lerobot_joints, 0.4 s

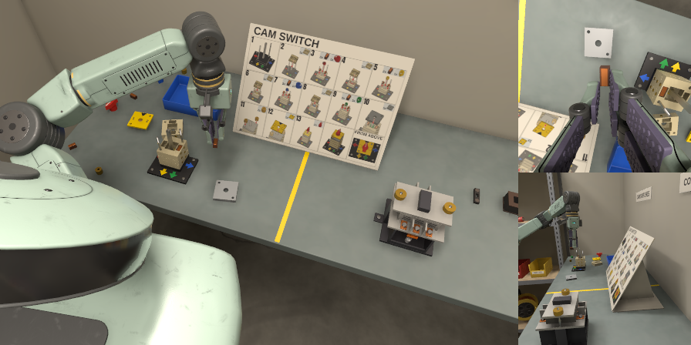R joints -54 108 67 108 61 104 111, 631 -45 185, -5 -4 -100, -11 99 -4, 10. Torso joints 581. Base. Camera 24 -224 885, 59 7 -80, 16 -99 2
{"j1.pos": -53.5, "j2.pos": 107.7, "j3.pos": 66.8, "j4.pos": 108.3, "j5.pos": 61.1, "j6.pos": 104.4, "j7.pos": 110.8, "grip.pos": 8, "t1.pos": 580.8, "forward.pos": 0.0, "left.pos": 0.0, "turn_left.pos": 0.0}

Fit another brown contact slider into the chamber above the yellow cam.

{"j1.pos": -60.4, "j2.pos": 109.5, "j3.pos": 67.8, "j4.pos": 96.1, "j5.pos": 64.7, "j6.pos": 110.8, "j7.pos": 142.3, "grip.pos": 7, "t1.pos": 579.5, "forward.pos": 0.0, "left.pos": 0.0, "turn_left.pos": 0.0}
